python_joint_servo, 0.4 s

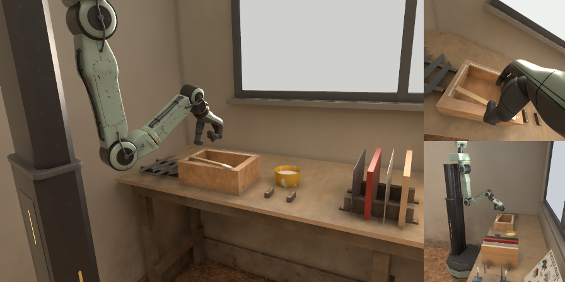R joints 5 -2 125 12 -87 0, 529 37 199, -2 17 -98, 100 4 -1, 31, tips 22 22 130, 21 91 134, 8 53 90, -13 48 80. Torso joints 784. Base. Camera -381 -963 580, 66 70 -27, 72 -69 -6
arm.servo_j([0.083, -0.034, 2.175, 0.214, -1.517, -0.008])
arm.gripper.move(0.031)
arm.move_thumb(0.022, 0.022, 0.130)
arm.move_index(0.021, 0.091, 0.134)
arm.move_middle(0.008, 0.053, 0.090)
arm.move_ring(-0.013, 0.048, 0.080)
torso.move(0.784)
base.move(0.000, 0.000, 0.000)

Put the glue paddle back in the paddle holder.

arm.servo_j([-0.006, -0.063, 2.119, 0.028, -1.413, -0.036])
arm.gripper.move(0.015)
arm.move_thumb(0.022, 0.033, 0.128)
arm.move_index(0.023, 0.080, 0.130)
